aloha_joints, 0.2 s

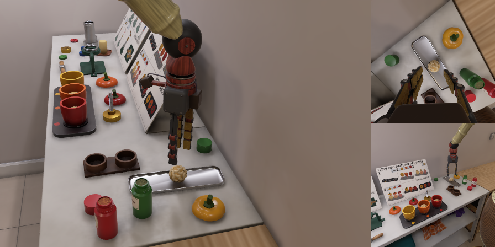R joints 0 28 26 84 1 42 30, 652 7 101, 0 1 -100, -50 -87 0, 60. Torso joints 297. Camera 478 -724 630, 22 83 -52, 97 -23 4
[-0.007, 0.485, 0.462, 1.467, 0.010, 0.727, 0.525, 0.46, 0.297]

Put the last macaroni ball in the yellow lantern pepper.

[0.004, 0.502, 0.463, 1.453, 0.002, 0.716, 0.521, 0.46, 0.297]
